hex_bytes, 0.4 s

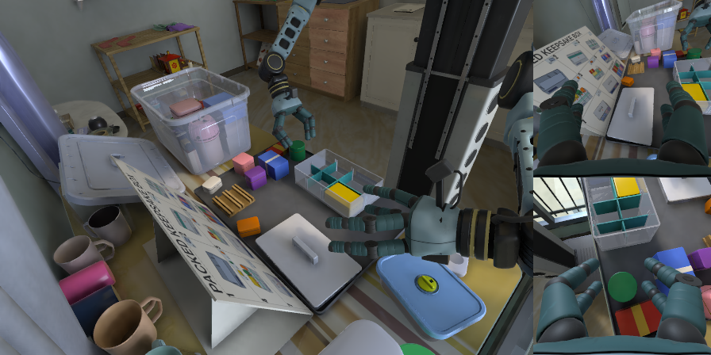R 40 438 699, 27 76 -59, -91 0 -42, 58, tips 19 -37 131, 19 37 131, -19 37 131, -19 -37 131. L 99 335 297, -80 28 54, 60 28 75, 112, tips 19 66 131, 19 -66 131, -19 -66 131, -19 66 131. Base. Camera 513, -8 63 77, 99 12 0

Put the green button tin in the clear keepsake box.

7B680885280F7F080A795800800800800800800800800800800800800800800800800800800000800800800800800800800800800800800800800800800
